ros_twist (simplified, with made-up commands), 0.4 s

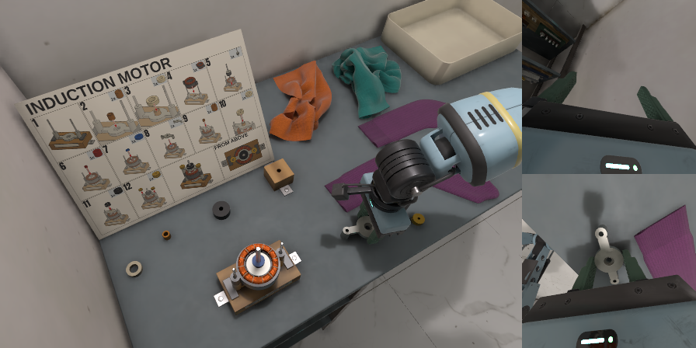R 227 -497 850, 1 1 -100, 33 -94 -1, 47. L 172 197 652, 63 -16 -76, 18 98 -6, 110. Base. Camera 400 -170 1507, 8 -54 -84, -99 -15 0

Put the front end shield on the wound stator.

right_twist: {linear: {x: 0.001, y: 0.002, z: 0.081}, angular: {x: -0.02, y: 0.01, z: 0.07}}
right_gripper: {position: 0.035}
left_twist: {linear: {x: 0.000, y: 0.000, z: 0.000}, angular: {x: 0.00, y: 0.00, z: 0.00}}
left_gripper: {position: 0.110}
cmd_vel: {linear: {x: 0.000, y: 0.000}, angular: {z: 0.000}}
